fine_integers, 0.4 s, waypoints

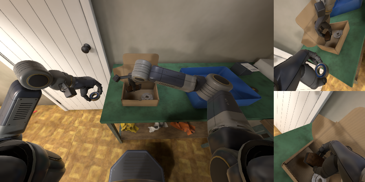R 503 27 124, 0 0 -100, 96 28 0, 33, tips 14 22 125, 24 69 125, 6 70 125, -10 44 56, -22 42 51. L 400 220 172, 0 0 -100, -82 57 0, 43, tips 15 -15 124, 24 -73 125, 6 -73 125, -10 -43 56, -22 -42 51. Base. Head 0 50. Camera 111 1 552, 64 0 -77, 0 -100 0
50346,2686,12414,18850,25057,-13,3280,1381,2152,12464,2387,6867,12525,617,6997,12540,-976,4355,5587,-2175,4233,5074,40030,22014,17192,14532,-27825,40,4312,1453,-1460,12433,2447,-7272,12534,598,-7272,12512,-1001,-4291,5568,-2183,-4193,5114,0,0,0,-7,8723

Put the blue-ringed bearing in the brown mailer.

52098,2746,9588,18843,25057,-18,1774,1881,5652,11264,2133,5061,11939,508,5135,11745,-987,4374,5571,-2121,4186,5114,40017,22015,17236,14535,-27832,29,2913,1817,-5162,11426,2161,-5310,12014,589,-5496,11903,-1017,-4275,5562,-2132,-4153,5160,-4,-8,0,-10,8722
